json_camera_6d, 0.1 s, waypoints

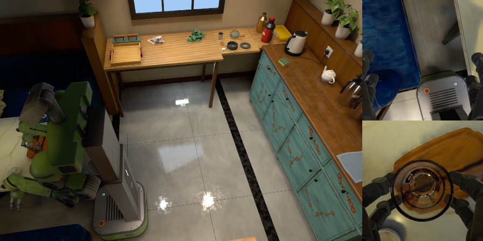R -1115 164 1721, -36 51 78, 26 -75 61, 66, tips 18 -42 146, 18 40 147, -18 39 147, -18 -40 146. L -988 472 1434, -34 56 75, 11 -77 63, 126, tips 18 74 147, 18 -74 147, -18 -74 147, -18 74 147. Base. Camera 2312, 0 -63 -77
{"right": {"position": [-1.115, 0.164, 1.721], "rotation": [-0.897, -0.422, -0.133, 0.260, -0.746, 0.613], "gripper": 0.066, "thumb": [0.018, -0.042, 0.146], "index": [0.018, 0.040, 0.147], "middle": [-0.018, 0.039, 0.147], "ring": [-0.018, -0.040, 0.146]}, "left": {"position": [-0.988, 0.472, 1.434], "rotation": [-0.933, -0.299, -0.198, 0.115, -0.771, 0.627], "gripper": 0.126, "thumb": [0.018, 0.074, 0.147], "index": [0.018, -0.074, 0.147], "middle": [-0.018, -0.074, 0.147], "ring": [-0.018, 0.074, 0.147]}, "base": [0.000, 0.000, 0.000]}

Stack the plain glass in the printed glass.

{"right": {"position": [-1.116, 0.169, 1.726], "rotation": [-0.895, -0.426, -0.132, 0.267, -0.748, 0.607], "gripper": 0.052, "thumb": [0.018, -0.029, 0.145], "index": [0.018, 0.019, 0.143], "middle": [-0.018, 0.018, 0.143], "ring": [-0.018, -0.019, 0.143]}, "left": {"position": [-0.988, 0.471, 1.434], "rotation": [-0.934, -0.299, -0.197, 0.115, -0.771, 0.627], "gripper": 0.126, "thumb": [0.018, 0.074, 0.147], "index": [0.018, -0.074, 0.147], "middle": [-0.018, -0.074, 0.147], "ring": [-0.018, 0.074, 0.147]}, "base": [0.000, 0.000, 0.000]}
